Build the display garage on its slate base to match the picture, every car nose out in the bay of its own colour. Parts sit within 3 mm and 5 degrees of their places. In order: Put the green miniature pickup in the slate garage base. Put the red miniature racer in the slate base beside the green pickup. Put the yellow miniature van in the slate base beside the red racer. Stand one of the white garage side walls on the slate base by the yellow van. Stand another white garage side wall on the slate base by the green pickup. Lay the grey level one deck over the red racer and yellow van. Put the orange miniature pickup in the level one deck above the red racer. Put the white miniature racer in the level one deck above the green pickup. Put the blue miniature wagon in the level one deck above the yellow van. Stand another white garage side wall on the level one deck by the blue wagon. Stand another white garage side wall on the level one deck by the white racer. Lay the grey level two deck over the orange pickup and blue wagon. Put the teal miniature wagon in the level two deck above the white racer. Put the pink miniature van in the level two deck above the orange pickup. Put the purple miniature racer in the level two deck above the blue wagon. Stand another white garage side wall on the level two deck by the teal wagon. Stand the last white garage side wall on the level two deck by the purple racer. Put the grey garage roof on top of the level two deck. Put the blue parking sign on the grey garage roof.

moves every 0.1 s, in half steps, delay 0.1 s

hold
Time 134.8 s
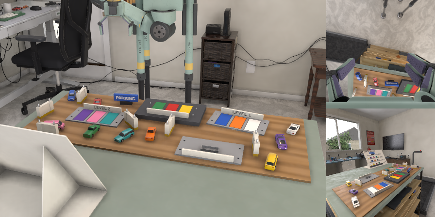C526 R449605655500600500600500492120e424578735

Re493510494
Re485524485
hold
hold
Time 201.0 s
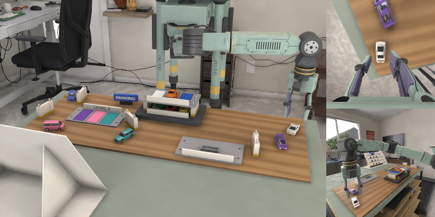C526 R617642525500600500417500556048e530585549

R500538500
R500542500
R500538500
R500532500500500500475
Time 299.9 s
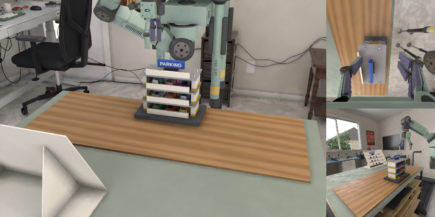C526 R491591573500600499529501596093e444572638

hold
hold
hold
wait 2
R500502500
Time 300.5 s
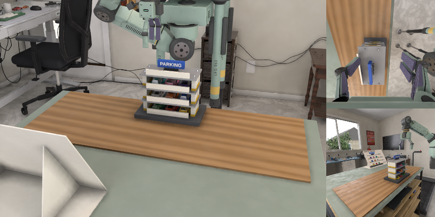C526 R491591574500600500529500596100e444572638

hold
hold
hold
hold
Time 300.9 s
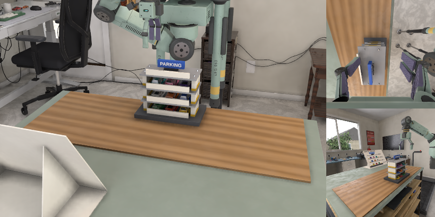C526 R491591574500600500529500596100e444572638

hold
hold
hold
hold
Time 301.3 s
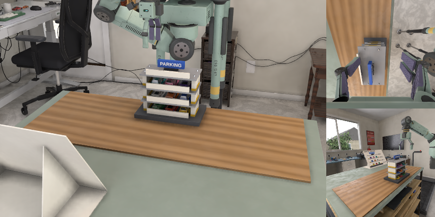C526 R491591574500600500529500596100e444572638

hold
hold
hold
hold
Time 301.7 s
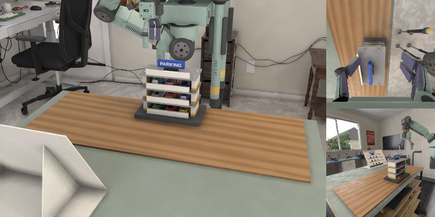C526 R491591574500600500529500596100e444572638

done
